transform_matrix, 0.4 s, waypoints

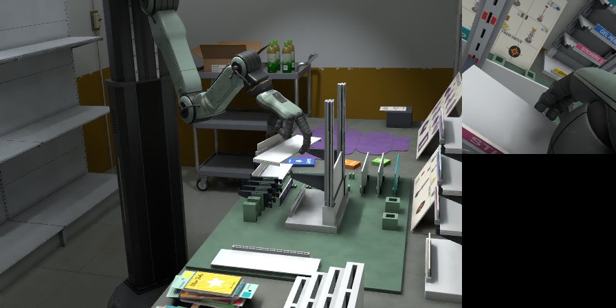R 679 56 220, -1 -1 -100, 94 34 -2, 89, tips 19 3 149, 31 111 150, 8 111 150, -14 52 68. Base. Camera 1916 -996 705, -79 54 -30, 58 81 -5
matrix: -0.344 0.939 -0.015 0.679 0.939 0.344 -0.009 0.056 -0.003 -0.017 -1.000 0.220; gripper: 0.089; thumb: 0.019 0.003 0.149; index: 0.031 0.111 0.150; middle: 0.008 0.111 0.150; ring: -0.014 0.052 0.068
base: 0.000 0.000 0.000

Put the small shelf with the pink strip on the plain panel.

matrix: -0.565 0.825 -0.008 0.721 0.825 0.565 -0.007 0.094 -0.002 -0.010 -1.000 0.211; gripper: 0.074; thumb: 0.020 0.021 0.149; index: 0.031 0.100 0.151; middle: 0.008 0.102 0.149
base: 0.000 0.000 0.001
